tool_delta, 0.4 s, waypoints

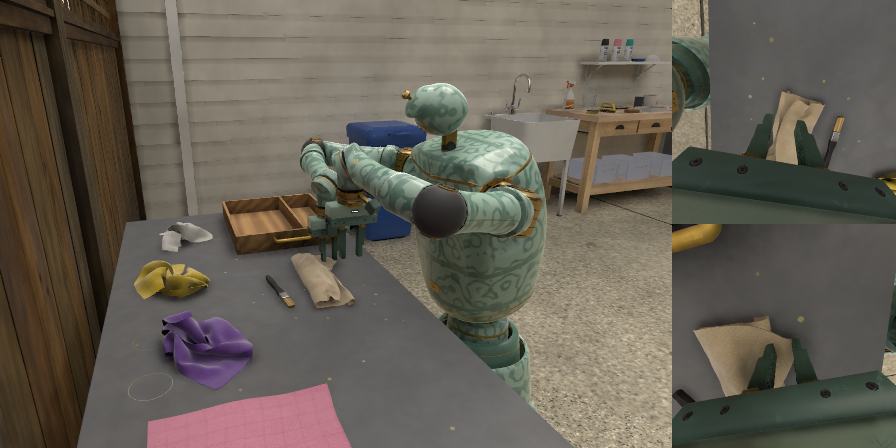R -21 541 1255, 1 100 -1, 94 -1 33, 22. L 33 430 1025, 0 100 0, -95 0 -32, 30. Base. Camera 563, 0 33 94, 100 0 0

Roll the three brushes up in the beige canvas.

R500500503500500500500 L500500500 B500500500
